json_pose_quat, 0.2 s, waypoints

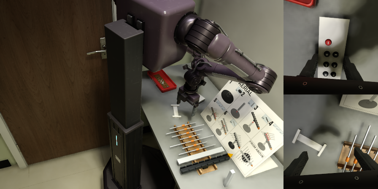R 207 -121 90, 0 1 -100, -4 -100 -1, 102. L 399 -10 24, 0 0 -100, 100 -5 0, 53. Base. Camera -591 -681 1025, 48 56 -67, 78 -63 3
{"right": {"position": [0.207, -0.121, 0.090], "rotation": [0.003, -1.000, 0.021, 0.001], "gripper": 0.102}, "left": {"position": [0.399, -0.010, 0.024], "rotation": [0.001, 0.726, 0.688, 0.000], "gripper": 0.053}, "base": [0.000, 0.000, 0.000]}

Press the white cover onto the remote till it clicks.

{"right": {"position": [0.209, -0.121, 0.090]}, "left": {"position": [0.398, -0.009, 0.016], "rotation": [-0.001, 0.726, 0.688, -0.003], "gripper": 0.043}}
